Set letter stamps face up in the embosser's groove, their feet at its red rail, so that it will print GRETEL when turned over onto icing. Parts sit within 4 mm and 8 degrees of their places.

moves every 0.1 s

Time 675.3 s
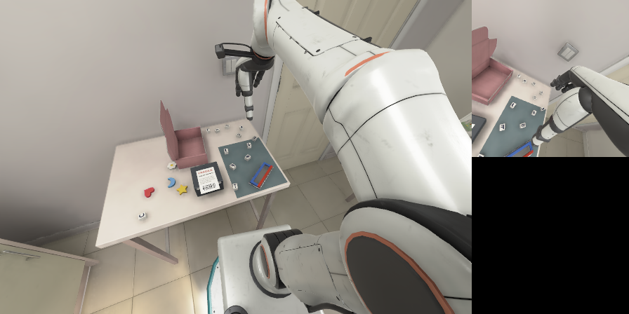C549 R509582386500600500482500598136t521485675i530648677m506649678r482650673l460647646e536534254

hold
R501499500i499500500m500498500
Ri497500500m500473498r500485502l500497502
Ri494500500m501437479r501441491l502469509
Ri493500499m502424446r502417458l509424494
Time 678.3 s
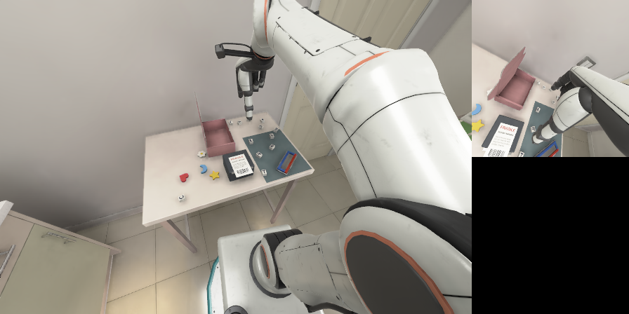C549 R509582387500600500481500598087t522490677i522637679m509562605r486557594l470556585e536534254

R505507512499495499500t500512500i500492499
R508515522498492499500t500512500i500492499
R512523531498489499500t500513500i500490500
R516529538499486499500t499513500i499488500
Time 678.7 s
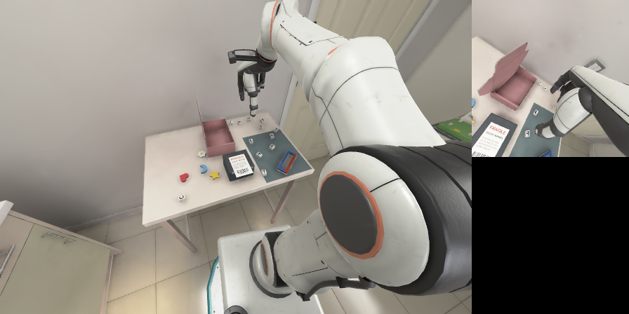C549 R513589397503600497468504595065t522506677i522624678m509562605r486557594l470556585e534533265

R519531542500484499500t499512500i499488500
R520532542500484499500t500511500i500489500
R521533541500484499500t500510500i500488500
R521536540501483499500t500510500i500488500
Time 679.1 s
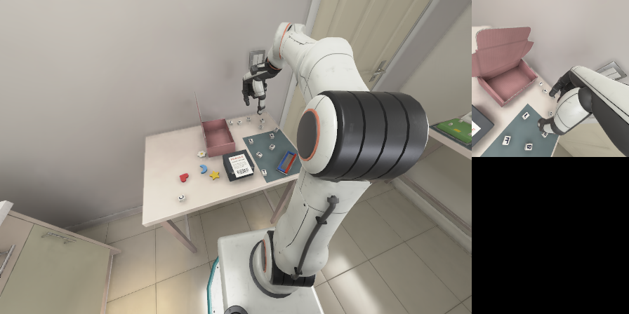C549 R521604416505600496445506583044t521520677i521609678m509562605r486557594l470556585e534535287

R521537539502482499500t500510500i500495500
R522537536503483499500t500498500i500498500
R523538534504483500500t501506499i501489498m500500498r500500498l500500498
R522536532504483500500t500501500i500497500m500501500r499500500l500499500
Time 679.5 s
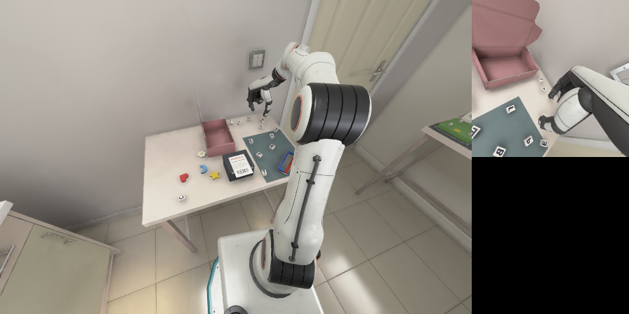C549 R531621432507600501424504565033t522526676i522600677m509561604r486557593l470556584e539543309

R521534530504485501500t500505500m500500501l500500501
R518529524504488501500t500505500i500497500m500500501r500500501l501500500
R514525518503491501500t501515498i501485497m500500497r500501496l501501497
R509518511502494500500t500501500i500499500m500500501r501500500l501500500
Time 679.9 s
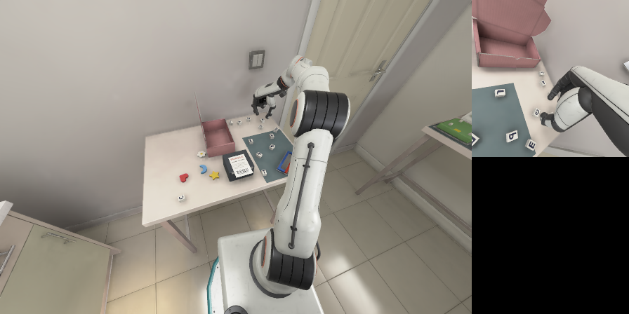C550 R538633442505600506414501551019t522537675i523593676m509562603r486557592l470556583e544554324

R504514505i499507501r500500501l500500501
R501508501501499500500m500500502
R501504499
R501501499
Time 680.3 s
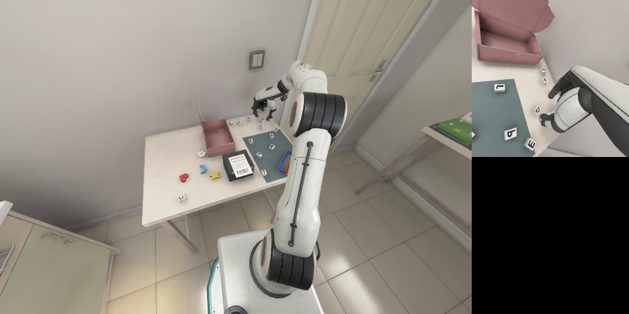C550 R539637443505600507413501550030t521531676i522602678m509561605r486557594l470556585e545556327

hold
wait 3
R499498498
hold
hold
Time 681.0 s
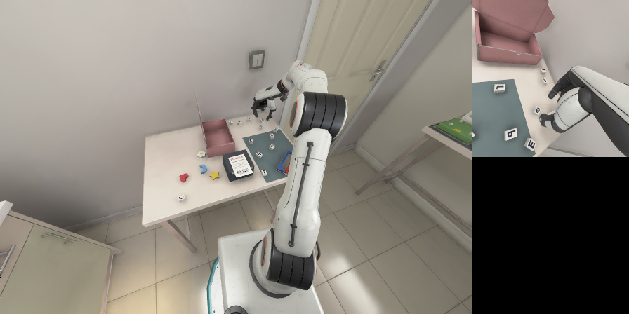C550 R538637443505600507413501550030t521531676i522602678m509561605r486557594l470556585e545556327

R500499499
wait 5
R500502499t500501500i500499500
R501506499t501508499i501492499m500500499r500500499l500500499
R501513500t500502500i500498500m500501500r499500500l501500500
R501518501t500504499i500495499r500500499
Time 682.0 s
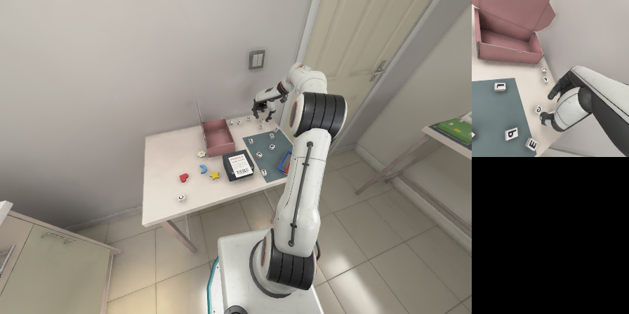C549 R539640443505600507413501550023t522535676i522598678m509562605r486557593l470556584e546556328

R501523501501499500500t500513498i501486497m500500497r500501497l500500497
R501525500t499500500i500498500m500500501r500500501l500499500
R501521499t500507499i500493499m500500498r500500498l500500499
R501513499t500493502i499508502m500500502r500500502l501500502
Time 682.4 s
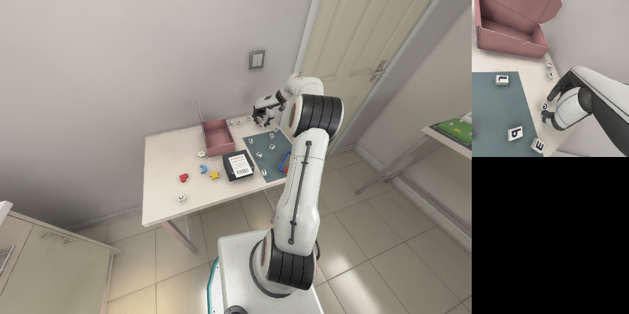C550 R539650444505600507413500549016t521540675i522592677m509562604r486557593l470555584e546559330

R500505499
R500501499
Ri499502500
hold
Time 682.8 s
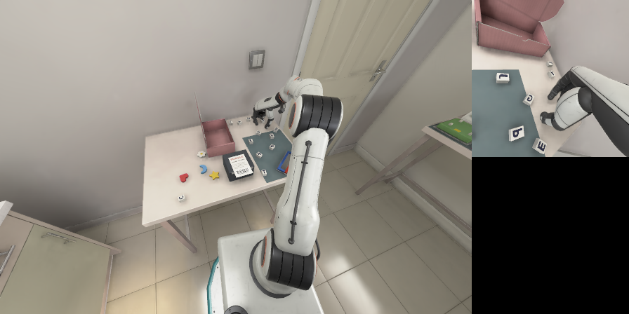C550 R539652444505600507413500549023t522535677i522598678m509562605r486557594l470555585e546559330

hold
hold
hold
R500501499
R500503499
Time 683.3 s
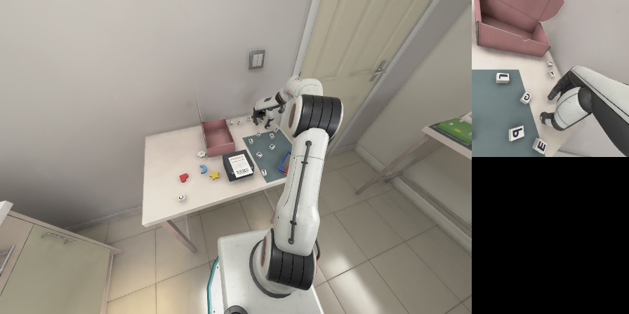C550 R539652444505600508413500549023t522535677i521598678m509562605r486557594l470555585e546559330

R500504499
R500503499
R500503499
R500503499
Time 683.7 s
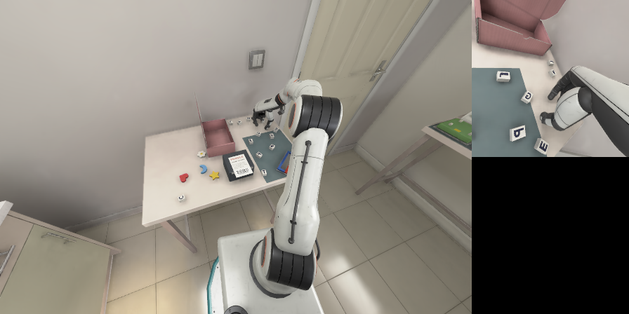C550 R539654444505600507413500549023t522535677i521598678m509562605r486557594l470555585e547560331

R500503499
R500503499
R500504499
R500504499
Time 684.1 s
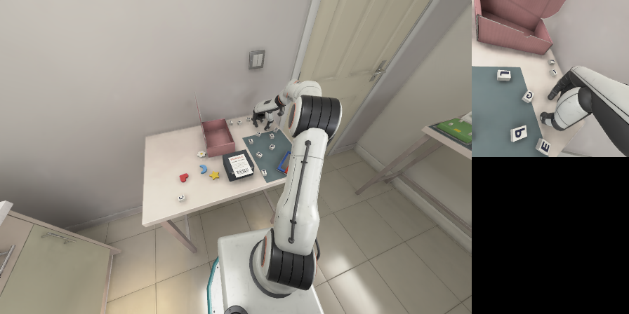C549 R539656444505600508413500549023t522535677i521597678m509562605r486557594l470555585e547560331

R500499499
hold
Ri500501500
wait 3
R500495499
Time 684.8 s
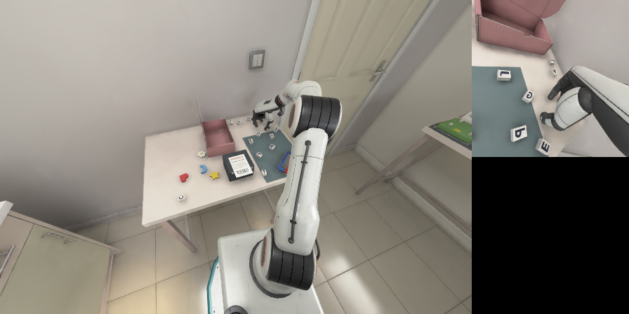C550 R539655444505600507413500549023t522535677i522598678m509562605r486557594l470555585e547560331

R500491498
R499487497
R498485495
R496485491
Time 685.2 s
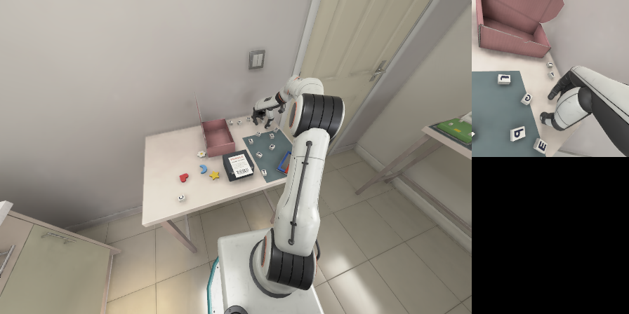C550 R539650442505600508413500549023t522535677i522598678m509562605r486557594l470555585e546558329

R495486486
R493488483499499500500
R492489481
R492487480
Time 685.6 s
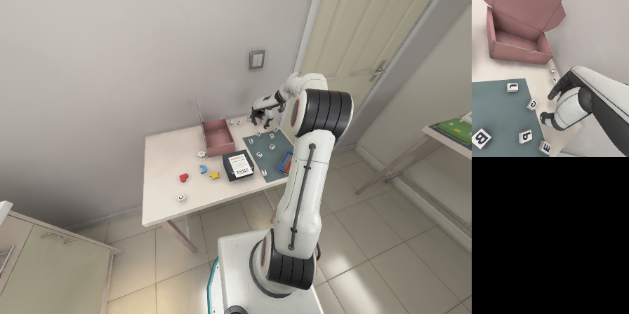C550 R536645435505600507412501548023t522535677i522598678m509562605r486557594l470555585e544552323

R493484480
R494487485
R496495490
R498502494
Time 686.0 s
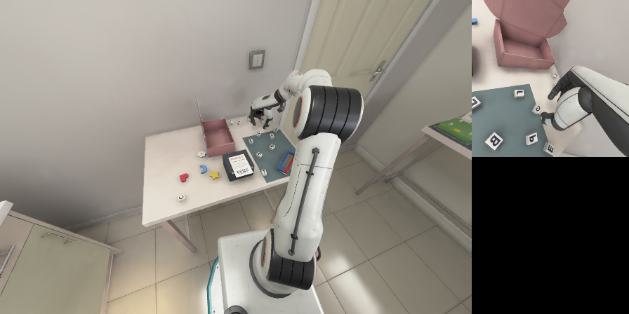C549 R533641430505600507412501548023t522535677i522598678m509562605r486557594l470555585e543547316

R499504496
R499504498
R500503499
hold
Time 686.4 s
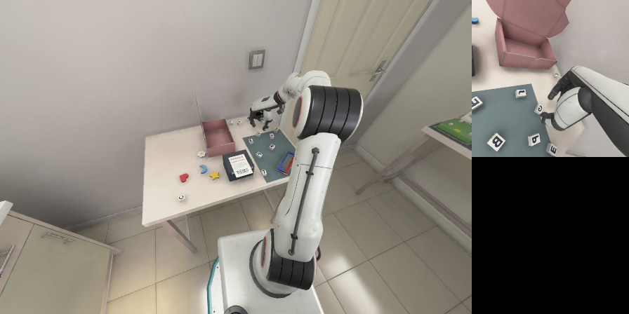C550 R533643429505600507412501548023t522535677i522598678m509562605r486557594l470555585e543547316

hold
R500499499
hold
R500500499
R500503499
R500506499
R500512499
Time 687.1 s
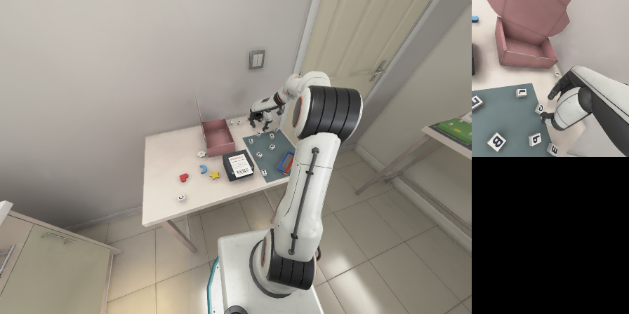C549 R533645429505600507412501548023t522535677i522598678m509562605r486557594l470555585e543548317

R500517499501499500500
R500519499
R500516499
R500511499500500500500
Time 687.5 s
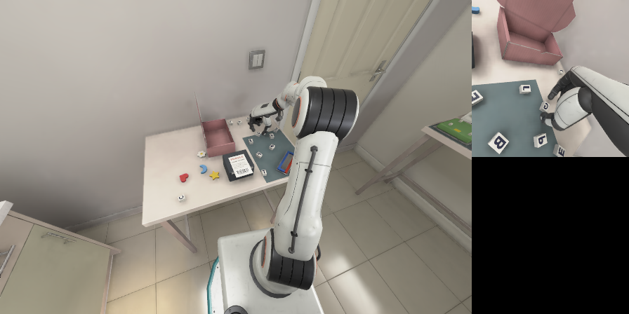C550 R533653429504600507412500548023t522535677i522598678m509562605r486557594l470555585e543549319

R500507499
R500503499
hold
hold
Rt500507500i500495500
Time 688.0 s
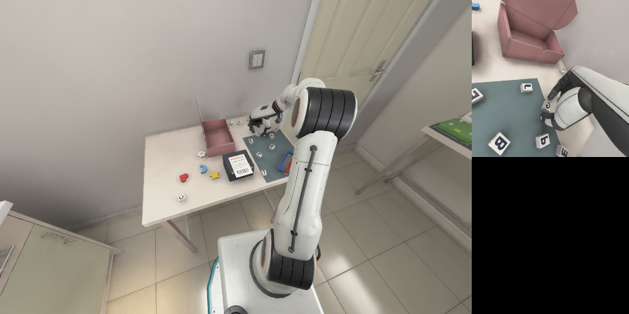C549 R533655429505600507412501547023t522535677i522598678m509562605r486557594l470555585e543550320

Rt500512500i500490500
Rt500512500i501489500
Rt500505500i500495500
hold
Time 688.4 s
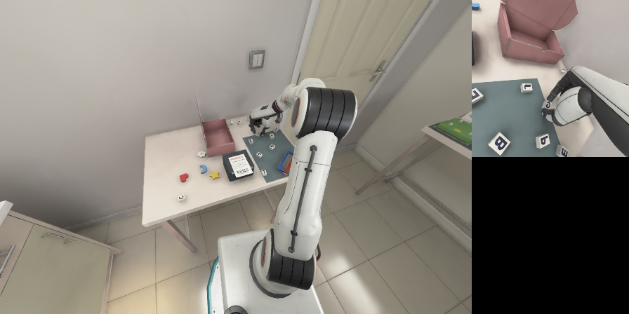C549 R533655429505600507412501547009t522545677i522590678m509562605r486557594l470555585e543550320

Rt500504498i500496498m500500499r500500499l500500499
Rt500508497i501492497m500500496r500500496l500500496
Rt500510497i501490497m500499495l501500496
Rm500500495r500500496l501501496
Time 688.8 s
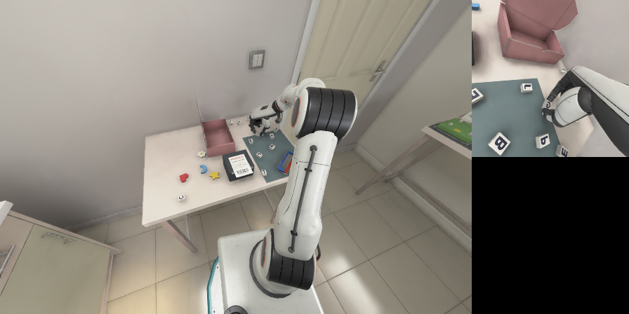C549 R533655429505600507412501547007t521546676i522588677m509561601r486557590l470555581e543550320

Rt501509498i501492498m500500495r500500496l501501496
Rm500500496r500500496
Rm500500496r500501496l501501497
Rm500500496r500501496l500501497
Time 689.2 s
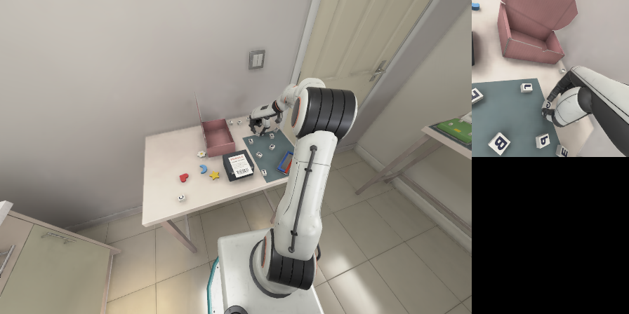C549 R533655429505600507412501547007t521546676i522588677m509562596r486558585l470557577e543550320

R500498499m500500496r500501496l500501497
R500495499m500500496r499501496l500501497
R501491498m500501496
R503489496r499502498l500501498
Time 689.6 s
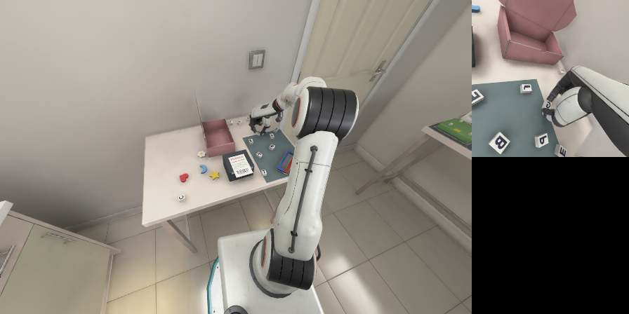C550 R533652429505600507412501547008t521546676i522588677m510563590r486559581l469558573e543549319

R508488492m500502498l500501499
R513489486
R522492477r500502499
R533495466
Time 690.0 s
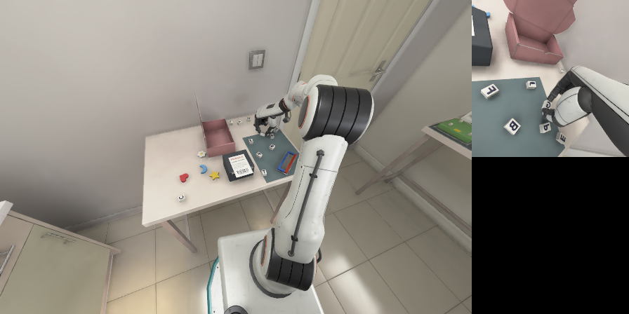C550 R541649421505600508412500547008t521546676i522588677m510564589r486561580l469559572e545546314

R539495459
R539491457498502501500
R539490457498504500500
R539491457498505500500
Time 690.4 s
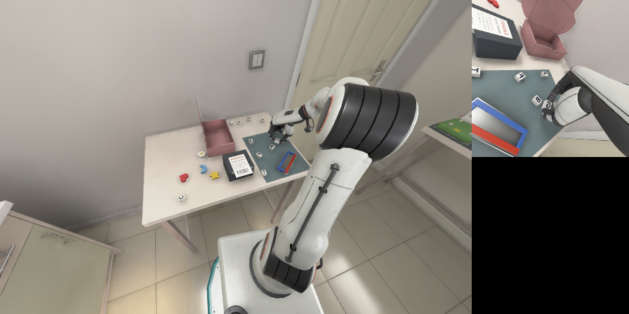C549 R558645403504600508414499551008t521546676i522588677m510564589r486561580l469559572e547540301

R537492458498505500500
R533491461499504499500
R525495469499503499500
R517501480
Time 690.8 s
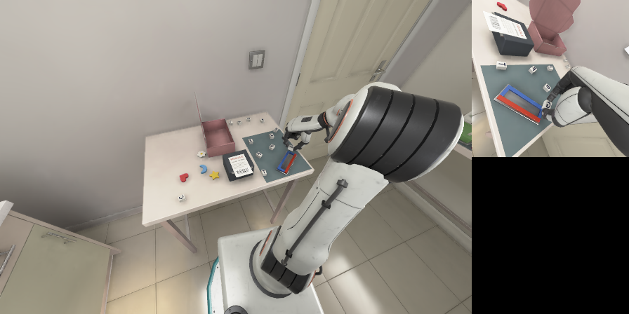C549 R571643388504600508417499556008t521546676i522588677m510564589r486561580l469559572e547537291

R510507490498501499500
R505509495
R502509496
R500508498
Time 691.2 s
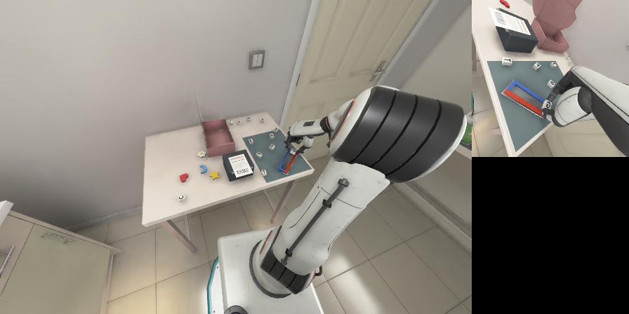C549 R573647386505600507417500556008t521546676i522588677m510564589r486561580l469559572e548537290

R500505499
hold
hold
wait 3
R499500500500501500500
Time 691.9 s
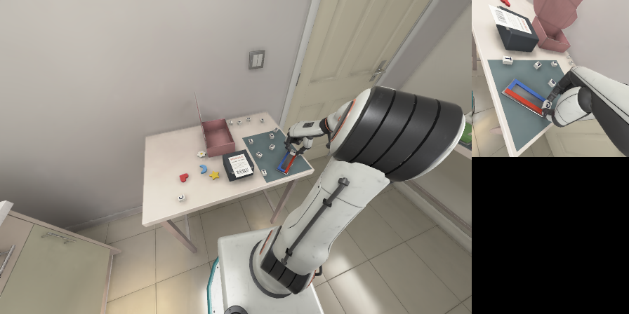C549 R573648386505600507418501557008t521546676i522588677m510564589r486561580l469559572e548537291

R498502501
R497504501500502500500
R497505501
R498504500501501500500
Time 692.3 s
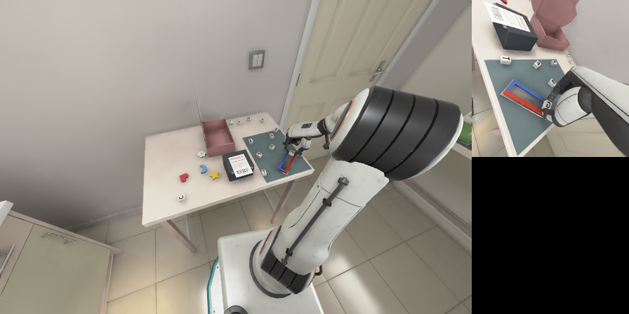C549 R572650387505600506419501558008t521546676i522588677m510564589r486561580l469559572e548537291

R499504500
R500504499
R500505499
R500505499
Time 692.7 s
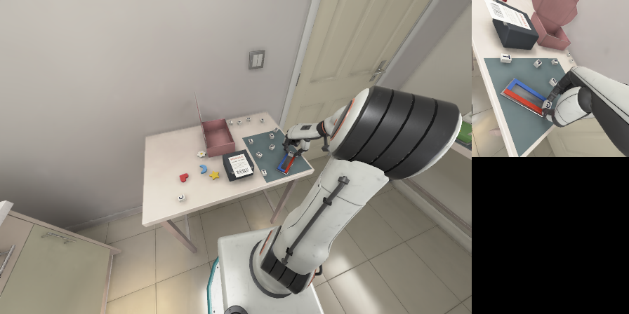C549 R572652387505600507419500559008t521546676i522588677m510564589r486561580l469559572e548537292

R500503499
hold
R500499500
hold
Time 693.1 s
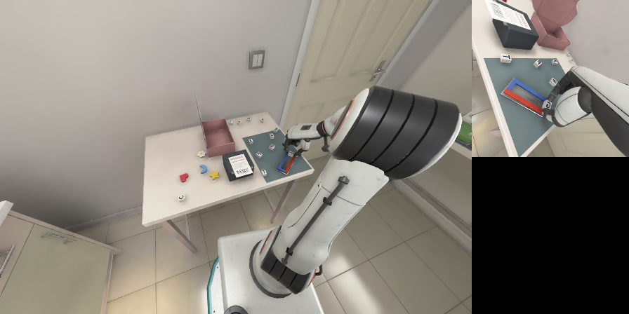C549 R572652387505600507419500559008t522546676i522588677m510564589r486561580l469559572e548537292

hold
R500500499
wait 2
Rt501505499i501496499
R500499499t500499500i500499500
Ri500501500
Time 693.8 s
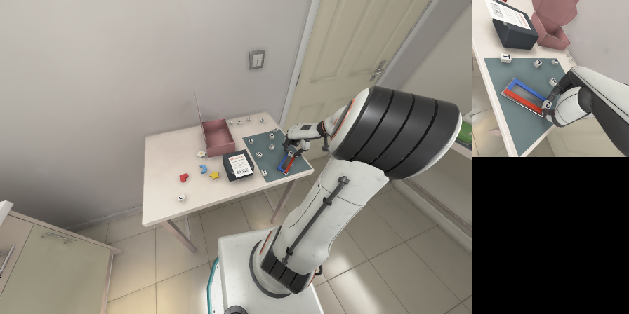C549 R572652387505600507419500559010t521545677i522589678m510564589r486561580l469559572e548537292

Rt500498500i500502500
Rt500498500i500502500
Rt500497500i500503500
Rt500494500i499506500m500497504r500497504l501498504
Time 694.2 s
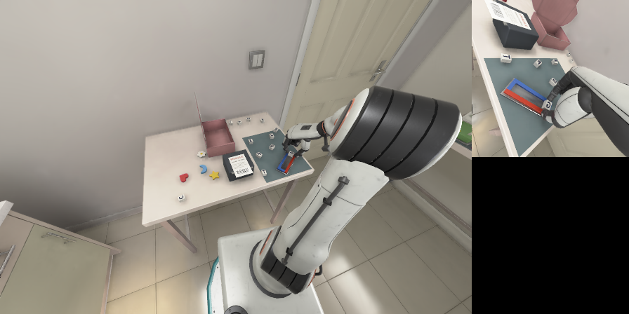C549 R572652387505600507419500559014t521542677i522592678m510564589r486561580l469559572e548537292

Rm500499505r500496505l500498504
Ri500501500m499499512r500497509l501497508
Ri500499500m499500511r500499507
Rr500500506l501500504
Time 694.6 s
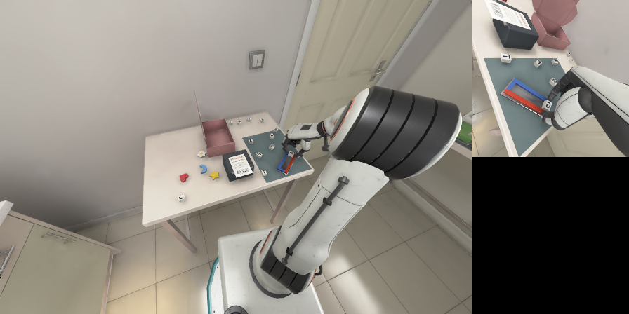C549 R572652387505600507419500559019t521538677i522596678m509562602r486557589l470556581e548537292

Rl500500502
Rm500500503r500500503l500500503
Rr500500503
Rl501500502
R500498500499500500500t500497500i500502500
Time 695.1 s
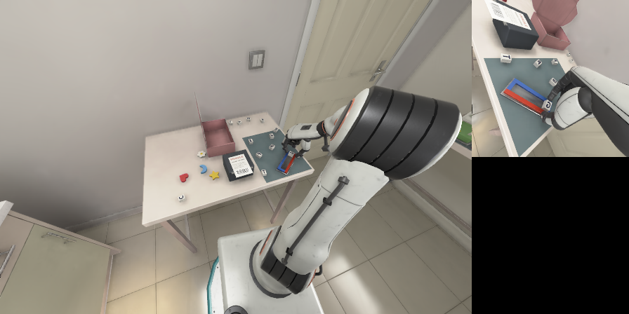C549 R572652387505600507419500559019t521538677i521596678m509561605r486557594l469556584e548537292

R500496500498501501500
R501493500497500502500
R503490499496500503500
R506490497495500504500
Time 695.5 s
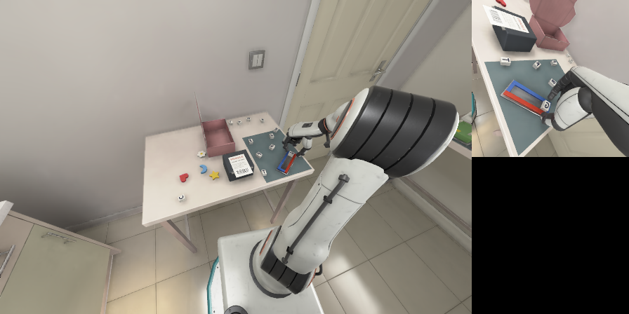C549 R572649386502600503419500559023t521535677i522597678m509562605r486557594l470556584e549538293

R510493495494500505500
R513496494493500505500
R513499494493500504500
R510502495494500504500
